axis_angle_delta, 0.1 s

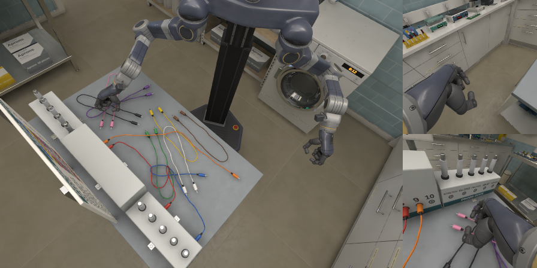R 422 -500 68, 41 9 -91, 21 -98 0, 12, tips 18 28 107, 17 66 108, 6 43 74, -10 41 66, -21 39 59. L 443 399 131, 24 -35 -91, -82 -57 0, 9, tips 17 -30 106, 18 -65 108, 7 -43 74, -10 -40 66, -21 -39 60. Base. Camera 920 -46 982, -48 -2 -88, -22 97 10

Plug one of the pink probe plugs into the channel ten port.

right position: 0.8 0.2 -1.4; rotation: 0.70 0.47 -0.54 0.1; gripper: 1.4; thumb: 0.0 -0.2 0.0; index: 0.0 0.2 0.0; middle: 0.0 0.0 0.0; ring: 0.0 0.0 0.0; little: 0.0 0.0 0.0
left position: 0.0 0.0 0.0; gripper: 0.9; thumb: 0.0 0.0 0.0; index: 0.0 0.0 0.0; middle: 0.0 0.0 0.0; ring: 0.0 0.0 0.0; little: 0.0 0.0 0.0
base: 0.0 0.0 0.0
